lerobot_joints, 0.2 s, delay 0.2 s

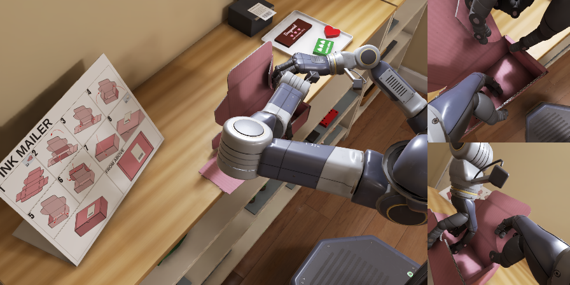R joints 49 10 -48 110 60 -56 -41, 503 -72 906, 44 49 -75, 60 46 65, 40, tips 15 19 124, 24 74 125, 6 73 125, -10 41 66, -21 39 60. L joints 21 93 -109 96 77 -60 74, 438 17 823, -37 -4 -93, -92 15 36, 36, tips 14 -18 124, 23 -69 124, 6 -68 124, -10 -41 64, -21 -39 59. Torso joints 514. Base. Camera 82 767 1816, 38 -48 -79, -77 -63 1
{"right_j1.pos": 49.2, "right_j2.pos": 9.7, "right_j3.pos": -47.8, "right_j4.pos": 109.9, "right_j5.pos": 59.8, "right_j6.pos": -55.8, "right_j7.pos": -40.5, "right_grip.pos": 41, "right_thumb_x.pos": 15.1, "right_thumb_y.pos": 19.0, "right_thumb_z.pos": 123.9, "right_index_x.pos": 24.3, "right_index_y.pos": 74.4, "right_index_z.pos": 125.2, "right_middle_x.pos": 6.4, "right_middle_y.pos": 72.6, "right_middle_z.pos": 125.0, "right_ring_x.pos": -9.9, "right_ring_y.pos": 40.5, "right_ring_z.pos": 65.9, "right_little_x.pos": -21.2, "right_little_y.pos": 39.3, "right_little_z.pos": 59.5, "left_j1.pos": 20.9, "left_j2.pos": 92.8, "left_j3.pos": -109.4, "left_j4.pos": 95.6, "left_j5.pos": 76.7, "left_j6.pos": -60.1, "left_j7.pos": 73.7, "left_grip.pos": 37, "left_thumb_x.pos": 14.5, "left_thumb_y.pos": -17.6, "left_thumb_z.pos": 124.2, "left_index_x.pos": 22.9, "left_index_y.pos": -68.6, "left_index_z.pos": 124.2, "left_middle_x.pos": 6.0, "left_middle_y.pos": -68.3, "left_middle_z.pos": 123.5, "left_ring_x.pos": -9.5, "left_ring_y.pos": -40.8, "left_ring_z.pos": 64.4, "left_little_x.pos": -21.3, "left_little_y.pos": -39.1, "left_little_z.pos": 58.5, "t1.pos": 513.8, "forward.pos": 0.0, "left.pos": 0.0, "turn_left.pos": 0.0}

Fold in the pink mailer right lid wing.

{"right_j1.pos": 49.8, "right_j2.pos": 12.8, "right_j3.pos": -51.4, "right_j4.pos": 107.7, "right_j5.pos": 61.3, "right_j6.pos": -52.0, "right_j7.pos": -45.2, "right_grip.pos": 43, "right_thumb_x.pos": 15.2, "right_thumb_y.pos": 19.0, "right_thumb_z.pos": 123.9, "right_index_x.pos": 23.7, "right_index_y.pos": 74.7, "right_index_z.pos": 125.1, "right_middle_x.pos": 6.6, "right_middle_y.pos": 76.9, "right_middle_z.pos": 126.1, "right_ring_x.pos": -9.9, "right_ring_y.pos": 40.5, "right_ring_z.pos": 65.7, "right_little_x.pos": -20.9, "right_little_y.pos": 39.3, "right_little_z.pos": 59.5, "left_j1.pos": 20.7, "left_j2.pos": 92.1, "left_j3.pos": -110.0, "left_j4.pos": 95.2, "left_j5.pos": 77.1, "left_j6.pos": -60.1, "left_j7.pos": 73.2, "left_grip.pos": 41, "left_thumb_x.pos": 14.4, "left_thumb_y.pos": -18.6, "left_thumb_z.pos": 124.2, "left_index_x.pos": 23.4, "left_index_y.pos": -73.0, "left_index_z.pos": 125.5, "left_middle_x.pos": 6.2, "left_middle_y.pos": -72.5, "left_middle_z.pos": 125.2, "left_ring_x.pos": -9.6, "left_ring_y.pos": -40.8, "left_ring_z.pos": 64.4, "left_little_x.pos": -21.0, "left_little_y.pos": -39.1, "left_little_z.pos": 58.6, "t1.pos": 512.7, "forward.pos": 0.1, "left.pos": 0.0, "turn_left.pos": 0.0}
